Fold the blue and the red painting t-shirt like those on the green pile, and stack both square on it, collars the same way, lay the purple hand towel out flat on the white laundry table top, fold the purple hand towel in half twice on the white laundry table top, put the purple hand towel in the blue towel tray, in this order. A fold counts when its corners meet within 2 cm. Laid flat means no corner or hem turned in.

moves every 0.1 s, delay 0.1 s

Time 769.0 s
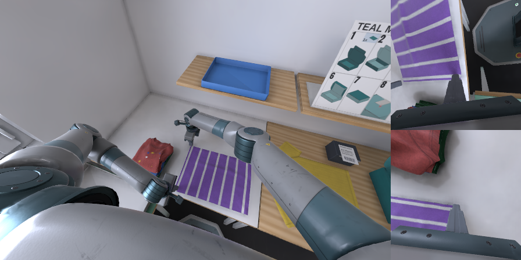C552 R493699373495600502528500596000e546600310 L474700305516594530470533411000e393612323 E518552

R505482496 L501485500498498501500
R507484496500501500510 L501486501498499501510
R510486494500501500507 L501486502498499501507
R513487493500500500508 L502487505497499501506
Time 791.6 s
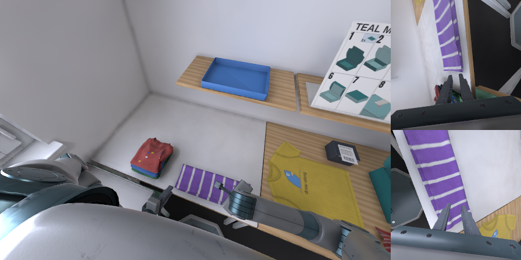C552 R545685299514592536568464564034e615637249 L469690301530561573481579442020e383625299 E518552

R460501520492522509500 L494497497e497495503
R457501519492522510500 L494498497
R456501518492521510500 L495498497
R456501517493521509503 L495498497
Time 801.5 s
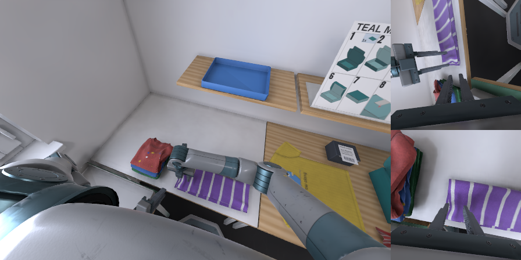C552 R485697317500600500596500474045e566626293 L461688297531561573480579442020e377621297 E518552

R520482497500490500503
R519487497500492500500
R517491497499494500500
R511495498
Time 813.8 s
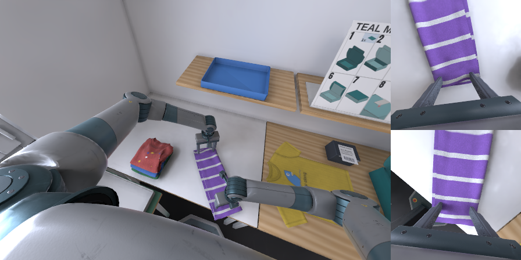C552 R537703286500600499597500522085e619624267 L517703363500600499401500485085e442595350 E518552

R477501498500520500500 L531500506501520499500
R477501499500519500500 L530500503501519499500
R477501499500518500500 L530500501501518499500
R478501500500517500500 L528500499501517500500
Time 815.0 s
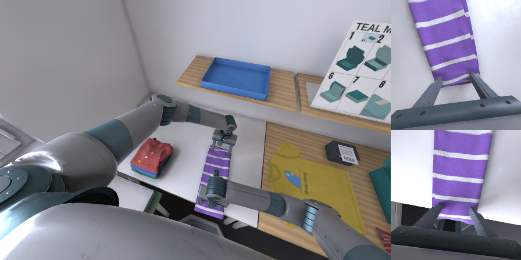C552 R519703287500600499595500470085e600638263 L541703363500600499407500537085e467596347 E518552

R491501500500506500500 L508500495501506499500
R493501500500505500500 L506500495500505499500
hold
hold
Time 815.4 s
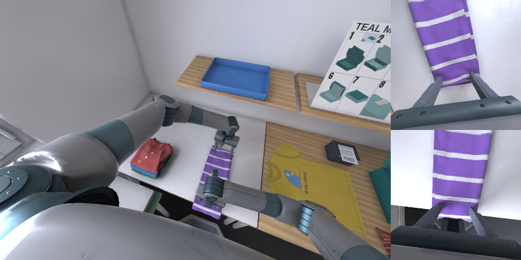C552 R517703287500600499593499464085e597639263 L543703362500600499410501543085e469596347 E518552

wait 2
R499498499 L500498499
R499492499e500491501 L500491499e503492499
R499482499e500482501 L500482499e503483499
R499474500e500474502 L500473499e502475499
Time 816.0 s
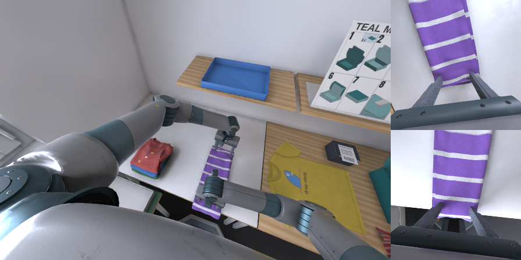C552 R517703287500600499593500463085e597640263 L544703361500600499410501544085e469596347 E518552

R499470499e500472502 L500470499e501473499
R499472499e500472501 L499472499e502475499
R499479499e500477500 L499479499e503480498
hold
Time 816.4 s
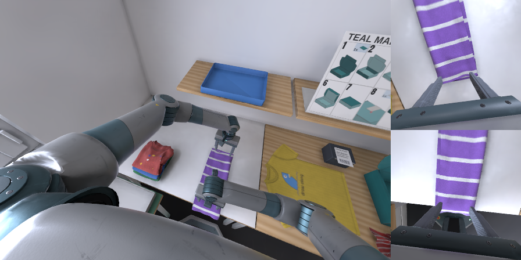C552 R516702287500600499593500463085e597640263 L544702361501600499410501544085e469596347 E518552

hold
hold
hold
R501499499501498500505 L497498497501498500500
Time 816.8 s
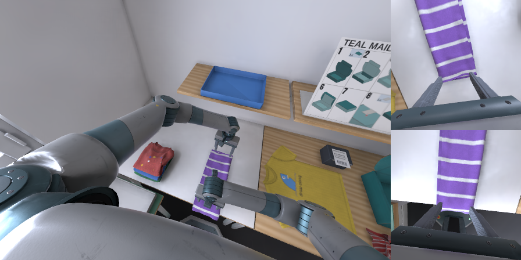C552 R516703287500600499593500463085e597640262 L544703361500600499410501544085e469596346 E518552

R502499499501496500500 L495498494501496500500
R503500498501494500500 L493498492501494500500
R503499498501493500500 L492498491501493499500
R504500497501492499500 L491498491500493499500
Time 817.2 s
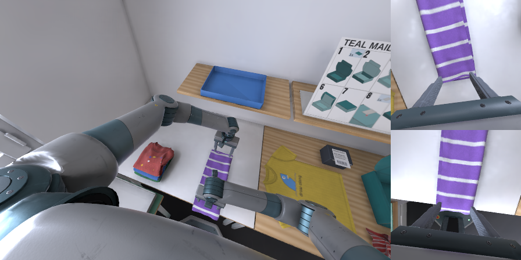C552 R517703287500600500594500466090e598639263 L543703360500600500409501541085e468596347 E518552

R504499498501492499500 L490499490500492499500
R505499498501491499500 L489498489500491500500
R505499498501491500500 L489498488501491500500
R506500497501490500500 L487498487501490500500
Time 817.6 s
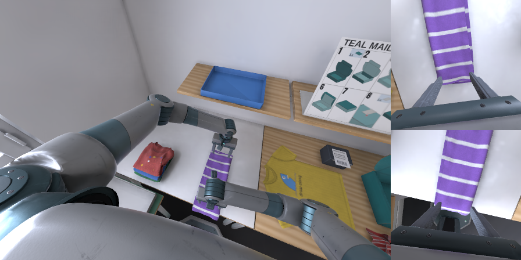C552 R518703286501600501597500475090e599638264 L540703357501600500405501532085e463596348 E518552

R505500496502489500500 L487498485501489499500
R505499496502487499500 L485498483501487499500
R506499496502486499500 L484498482501486499500
R507499497502485499500 L483499480501485499500
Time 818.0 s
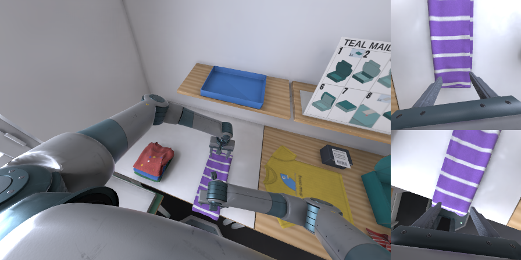C552 R520703285501600503599500488090e602636264 L535702353502600502402501520085e458597348 E518552

R507500496502484499500e511489508 L482499478501484499500
R507500495502483499500 L481499476501483499500
R506499495503482499500 L480498475501482499500
R507499494503480499500 L479498472501481499500
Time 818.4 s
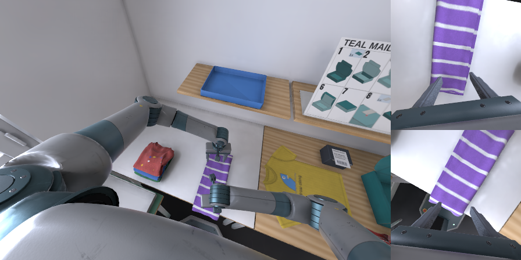C552 R523704284501600506600499506090e605633266 L530702346503600504400503501085e451599348 E518552

R507499493503479499500 L478499470502479499500
R506499494503478499500 L478499468502478499500
R506499493503478499500 L478499466502478498500
R505500493503477499500e509487510 L479499464502477497500
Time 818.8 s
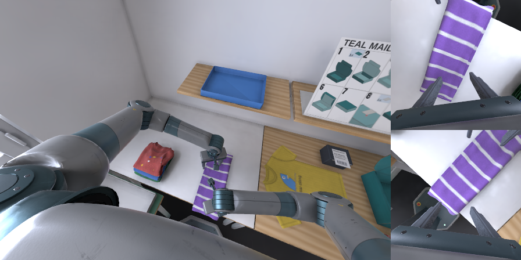C552 R525703283500600510595497530090e609630268 L523702336503600506403504478085e443603346 E518552

R504500493503476499500e509486511 L479499463502477496500
R503500493503476499500e507487512 L479500461502477494500
R502500492503475499500e507488511 L479500460503478492503e470523481
R501500492504475499500e505488511 L480500458504478490500
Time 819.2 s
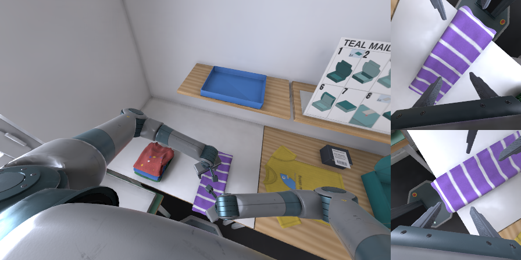C552 R526704281498599513584494554090e611626271 L516702324505599510412509453085e435610341 E518552

R500499492504475498500 L480500458504478489500
R500499493506478497500 L480501457504478489500
R499499493509481495500 L481501457504479489500
R498500492513484493500 L481501457504479489500
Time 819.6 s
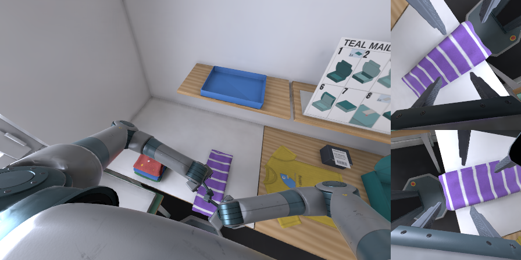C552 R527704278496598517565489576090e612623275 L509702311514598517429522433088e424620332 E518552

R497500490515486491500 L483501458504480489500
R496501488517488490500 L484502459505481489503
R496501487517489491500e476523489 L486502460506483490500e482528457
R495502487516489491500e481526479 L488503460509487490500e487528455
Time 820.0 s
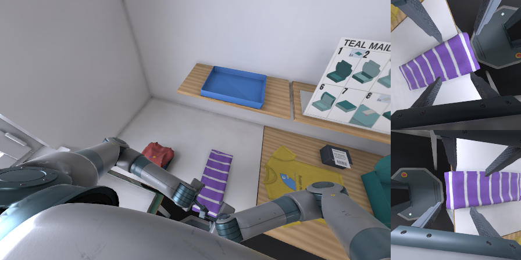C552 R526704276500595532549472583090e607627275 L503703297521594525450533420091e415630318 E518552

R496502488516490492500e485527472 L491504461512490490500e490527454
R496502488515490492500e488526469 L494505463514492490500e493525454
R496502489514491493500e490523468 L495505468514494490500
R496502491513493493500e492521467 L496506476513496491500
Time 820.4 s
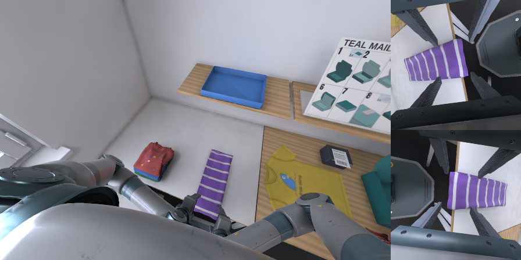C552 R525705272504587549535452581090e601636267 L500704284527588540466547419091e411639303 E518552

R498504492513496494503e493520465 L496507484513497493500
R498505494513498495500e494519464 L497507489513498494500
R499507495513499496500e494517464 L498508491512499495500
R499508495512500496500e494515468 L499508493511500496500
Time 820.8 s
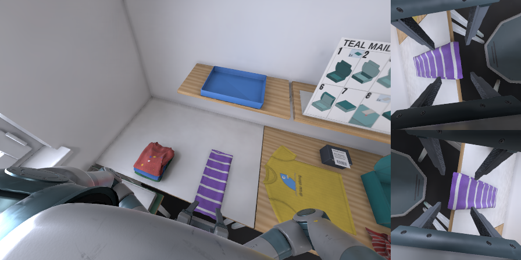C552 R524706270507578562526439575093e599643256 L499707278533578554474562426091e410644293 E518552

R499509495510500496500e493512472 L499509495510500497503
R499509496509500497500e493510476 L499509496509500497500
R499509497509500497500e494509478 L499508497508501497500
R499509497508500497500e494508480 L499508498508501497500
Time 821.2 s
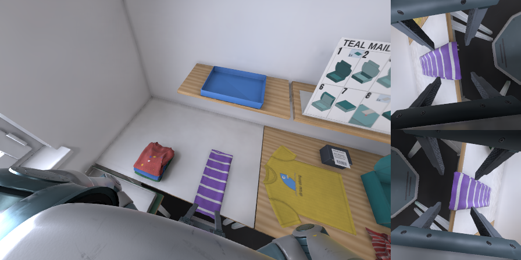C552 R524709269510569571523429566093e596648246 L498710276536569563478572434094e411647287 E518552

R499508497507500498503e494507480 L499507498507501498500
R499507497507499498500e495506481 L500508498507500498500
R499507496506499498500e496505482 L500507499506500498500
hold
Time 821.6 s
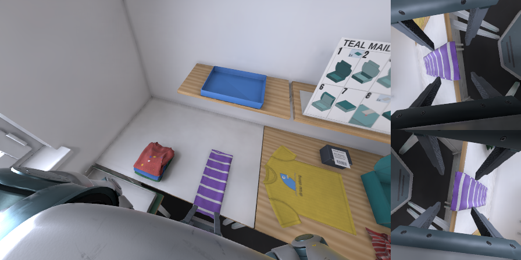C552 R523712268512563577521422560096e594650239 L498713276538562568479578441094e412648284 E518552

R500502498502500499500
hold
R500500500
hold
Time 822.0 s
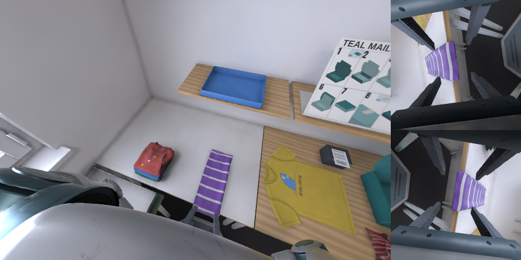C552 R523714268512559579519420557096e593651236 L498714276539559570480580444094e413649283 E518552

hold
hold
R500501500502500500489e499502495 L500501501502500499491
R501503502505500499500e498503489 L501503503505500498500
R502505504508500497500e496505482 L502505505508500497500
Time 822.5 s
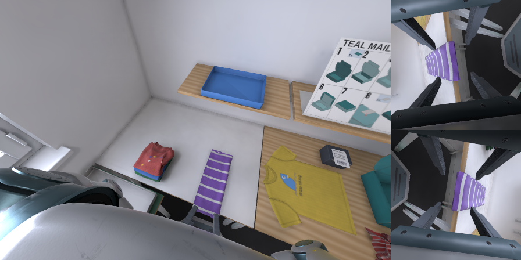C552 R523714268512559580519420557085e593651236 L498714276539559571480580444084e413649283 E518552

R502506506511500496500e494505477 L503505506511500496500
R503507509514500495500e490506474 L504506509514499495500
R504508510517500494492e487507473 L504507511517499495492
R505507512518500494500e483507475 L504507513518500494500e512508481
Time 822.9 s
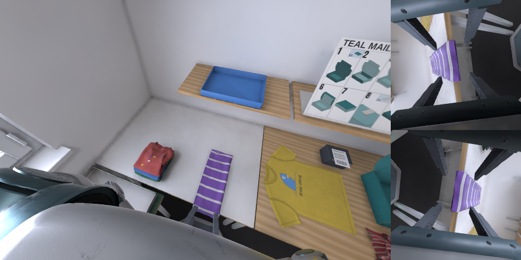C552 R524716270515549586516413547085e591653229 L499716279541549577484587453085e415650281 E518552

R505506512518500494495e482507477 L505506513518500494495e509508477
R505504512517500494500e483505479 L504504512516500494500e508507479
R504503511514500495496e484505482 L504502511514500495496
R504501511511500496500e488503490 L503501511511500496500
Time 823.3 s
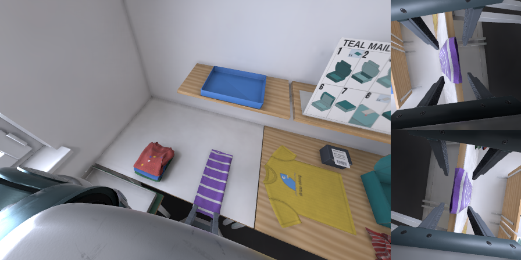C552 R526718275518529594510404528072e585655221 L501718283544529585491596472072e419653274 E518552

R504500510508500497500 L504499511509500497500
R503499507
hold
R500499501
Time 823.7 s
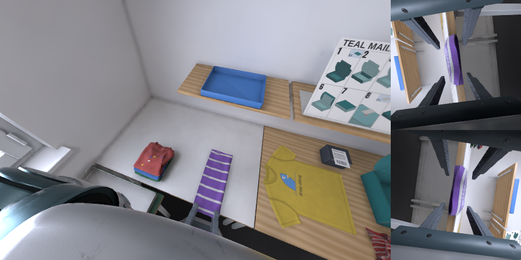C552 R527719278519518597506402517068e582656219 L502718287545517588495599484068e423654272 E518552

hold
hold
R500499500500500500497 L500499500500500500497
R501498500 L501498501
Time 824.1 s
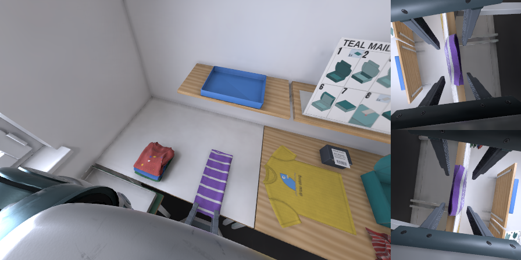C552 R527718279519517597506402517068e582656219 L502718287544517588495599484067e423654272 E518552

R501496500 L501497501
R501495500 L501496500
R500495500 L500495500500501500500
R500494500 L500494499
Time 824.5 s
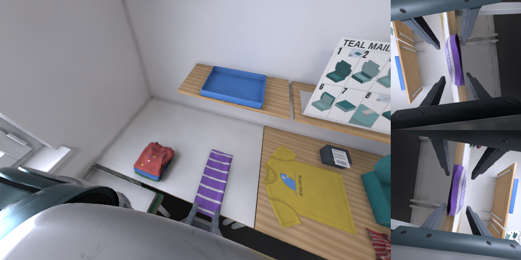C552 R527717279519518597506402517065e583656219 L502717287544517588495599484065e423654273 E518552

R499494499501500500500 L499494498500501500497
R499493497501500500495 L499493497
R498493495 L498493495500500500496
R498492493500500500490e503499491 L498492494500500500491e493499496
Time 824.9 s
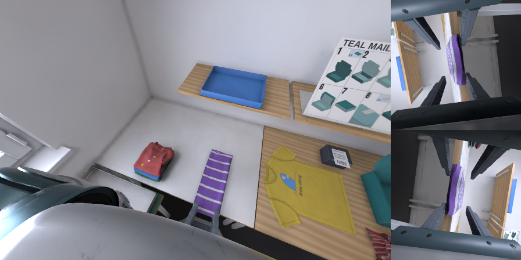C552 R527715278519517597506401516060e583656219 L502715287545517587494598484060e421654274 E518552

R498492494 L498492494e492499495
R498492495500500500494 L499491495500500500495
R499493497
R500495499500500500497 L500496499500500500496
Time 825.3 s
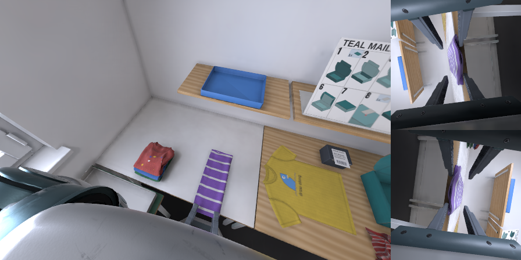C552 R526713277519517597506402516048e584655217 L502713286545517587494598483048e419653273 E518552

R501497501 L500498502
R501498503500500500497 L501498503
R502499504 L501499504
R502500504 L501499503
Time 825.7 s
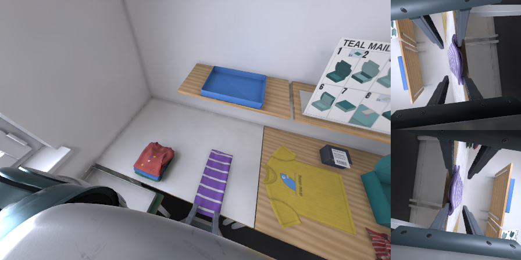C552 R527712277519517597506402517042e585655217 L502712286545518587494598483044e418653273 E518552

L501499502
L500499501500500500497
R500499500
hold
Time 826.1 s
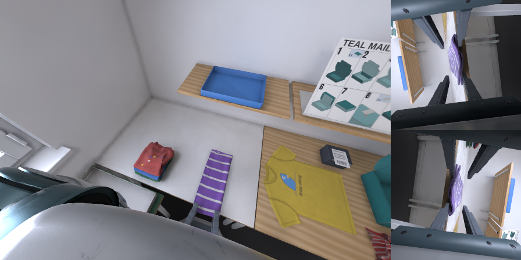C552 R527712278519517597506402517042e586655217 L502712287545518587494598483041e418653274 E518552

hold
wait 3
R499500499500500500480 L500500499500500500481
R499501499 L500501499
R499503499 L500503499
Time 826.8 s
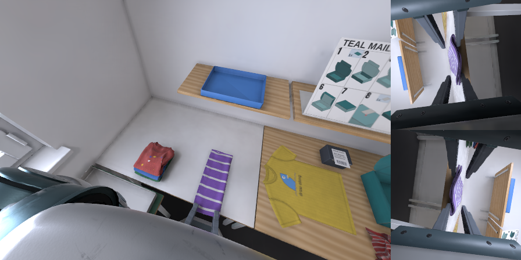C552 R527712278519517597506402517022e586655217 L502712287545518587494598483022e418653274 E518552

R499504498501500500487 L500504499501499500487
R499505498 L500505498
R500505498500499500495 L500505498500500500495
R500505499 L500505498500500500500
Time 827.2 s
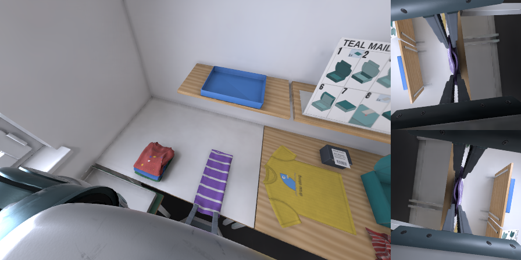C552 R527714278519517597506401516005e584655217 L502714287545517588494599484005e419654273 E518552

R500504499
L500502499
hold
hold
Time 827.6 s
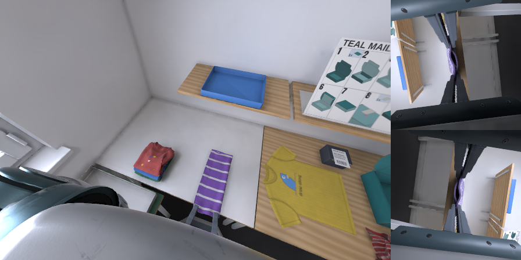C552 R527715278518517597506402516005e584655217 L502715287545517588494599484005e420654272 E518552

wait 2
R500498498499500500500 L500497499499500501500
R499496497498500500500 L499495497498500501500
R499493496497501501500 L499493496496500501500
R498491496496501502500 L498492495495500502500
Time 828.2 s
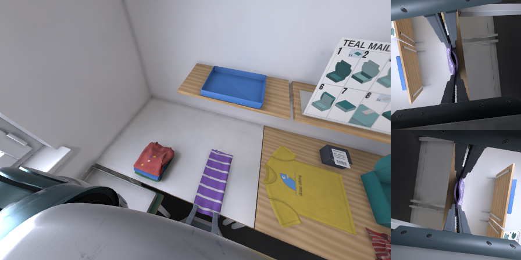C552 R527715277518518597506402518005e585655217 L502714286545518588494598483005e419654272 E518552

R498489494494500502500 L498490494494500502500
R498487493493500502500 L497487493493500503500
R498484491491500503500 L497484491491501503500e486494510
R497481490490500504500 L496481490490501503500
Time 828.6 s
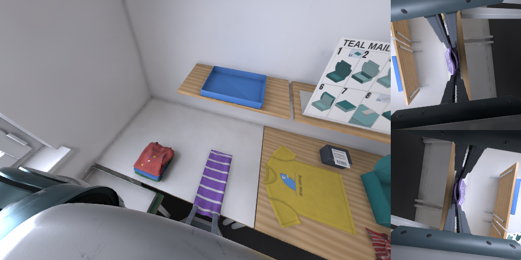C552 R526711276518525595508403524005e588654216 L501711285544525586492597476005e416652274 E518552

R496479489489500504500 L496479489489501504500
R496477489489500504500e515495498 L496477489489500504500
R496476489489500504500 L496476489488500504500
R496476489489500504500 L496476489489500504500
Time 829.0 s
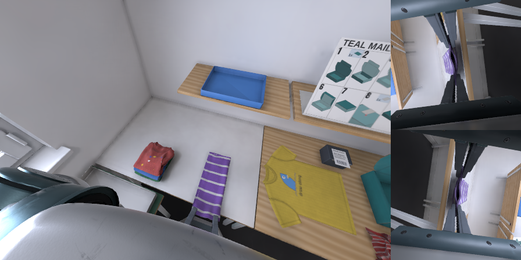C552 R525705272517538591512408536005e594653214 L500705281543538582487592464005e410650277 E518552

R496478489490500504500 L497478490490500503500
R496480490491500503500 L497480491491500503500e494496504
R497483492492500503500 L497482492492500503500
R498485493494500502500e503498490 L498485493494500502500
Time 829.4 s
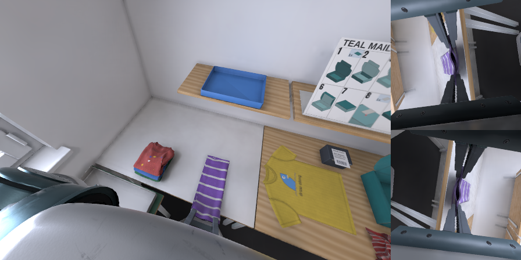C552 R524697269515550586516413547005e597651213 L499698278541550576483586453005e406648278 E518552

R498488494495500502500e501499486 L498488494495500502500
R499491495496501501500e500499485 L499490495496499501500
R499494497e500499490
Re500499495
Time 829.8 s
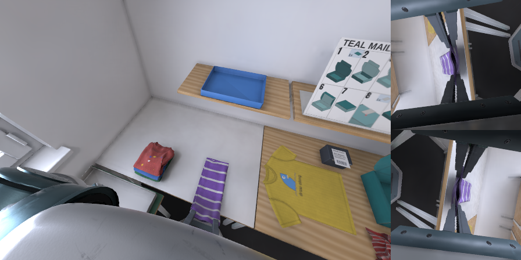C552 R523693267514556582518417553005e598651209 L498693276540556573481583447005e405647279 E518552

hold
hold
hold
hold
R500494499499500501500 L499494498
